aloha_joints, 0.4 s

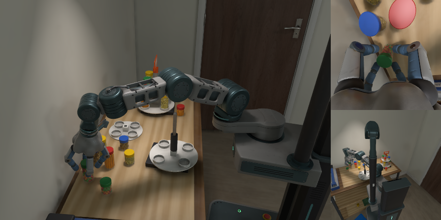R joints -17 -26 59 45 23 67 -105, 677 369 82, 19 -4 -98, -56 82 -14, 55, tips 0 -37 158, 37 0 157, 0 37 157, -37 0 158. Torso joints 579. Base. Camera 200 1084 806, 22 -83 -51, -96 -26 2
[-0.288, -0.450, 1.038, 0.783, 0.410, 1.174, -1.833, 0.34, 0.000, -0.037, 0.158, 0.037, 0.000, 0.157, 0.000, 0.037, 0.157, -0.037, 0.000, 0.158, 0.579, 0.000, 0.000, 0.000]

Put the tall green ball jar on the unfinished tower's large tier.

[-0.288, -0.450, 1.037, 0.783, 0.409, 1.174, -1.832, 0.26, 0.000, -0.030, 0.158, 0.032, 0.000, 0.157, 0.000, 0.032, 0.157, -0.030, 0.000, 0.158, 0.579, 0.000, 0.000, 0.000]
